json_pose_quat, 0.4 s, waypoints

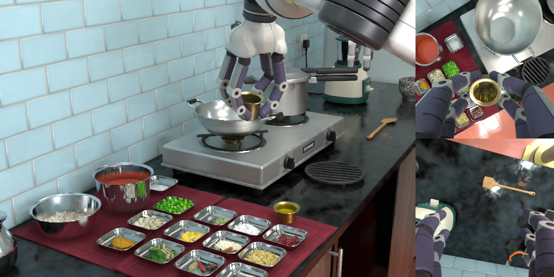R 517 -868 239, 0 0 -100, 0 100 0, 202, tips 29 -117 235, 29 116 235, -29 116 235, -29 -116 235. L 743 65 267, 14 -13 -98, -70 -72 0, 18, tips 30 24 234, 29 -20 233, -29 -21 234, -29 26 234. Camera 390 1494 655, 29 -90 -31, -95 -31 -1
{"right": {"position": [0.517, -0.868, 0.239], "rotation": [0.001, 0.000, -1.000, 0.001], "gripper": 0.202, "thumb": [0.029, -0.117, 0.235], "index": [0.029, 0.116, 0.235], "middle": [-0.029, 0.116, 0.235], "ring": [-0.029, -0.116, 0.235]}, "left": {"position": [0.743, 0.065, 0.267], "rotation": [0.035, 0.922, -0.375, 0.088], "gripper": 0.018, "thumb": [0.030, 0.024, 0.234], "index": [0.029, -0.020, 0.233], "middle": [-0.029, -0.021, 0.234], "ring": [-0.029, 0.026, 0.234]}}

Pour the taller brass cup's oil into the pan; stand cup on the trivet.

{"right": {"rotation": [0.000, 0.000, -1.000, 0.000]}, "left": {"position": [0.783, -0.015, 0.272], "rotation": [0.061, 0.917, -0.360, 0.160], "gripper": 0.003, "thumb": [0.030, 0.015, 0.230], "index": [0.029, -0.007, 0.228], "middle": [-0.029, -0.007, 0.229], "ring": [-0.029, 0.012, 0.229]}}
